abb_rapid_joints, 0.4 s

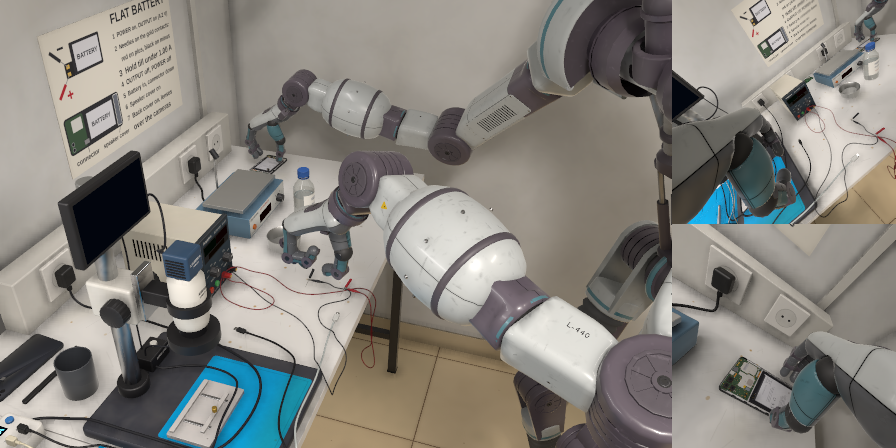R joints 31 40 30 70 20 -66 5, 590 -875 42, -4 -4 -100, 75 -67 0, 56, tips 21 20 154, 30 96 155, 6 96 155. L joints 80 37 -68 115 54 -69 29, 646 -21 225, 0 -1 -100, -73 69 0, 12, tips 24 -36 134, 26 -81 135, 9 -55 92. Torso joints 516. Base. Camera 842 832 872, -22 -82 -53, -97 26 0
T_ROB_R: MoveAbsJ [30.8,40.0,29.7,70.1,19.6,-66.3,5.1], vmax, fine, tool0;
T_ROB_R: g_MoveTo 55.9;
T_ROB_R: Set_thumb [20.9,19.9,153.6];
T_ROB_R: Set_index [30.1,96.2,154.7];
T_ROB_R: Set_middle [5.6,96.3,154.7];
T_ROB_L: MoveAbsJ [80.0,37.3,-68.1,114.6,54.3,-69.3,29.1], vmax, fine, tool0;
T_ROB_L: g_MoveTo 11.7;
T_ROB_L: Set_thumb [24.0,-35.7,133.6];
T_ROB_L: Set_index [26.0,-81.1,135.4];
T_ROB_L: Set_middle [8.7,-54.6,92.4];
Set_torso [516.3];
Set_base [0.0,0.0,0.0];

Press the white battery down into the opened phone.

T_ROB_R: MoveAbsJ [31.1,40.7,29.9,71.4,20.0,-68.3,5.3], vmax, fine, tool0;
T_ROB_R: g_MoveTo 61.9;
T_ROB_R: Set_thumb [20.9,16.9,153.6];
T_ROB_R: Set_index [30.1,99.2,154.7];
T_ROB_R: Set_middle [5.6,99.3,154.7];
T_ROB_L: Set_thumb [24.0,-35.5,133.7];
T_ROB_L: Set_index [26.0,-81.1,135.3];
T_ROB_L: Set_middle [8.7,-54.6,92.5];
Set_base [0.1,0.1,0.0];
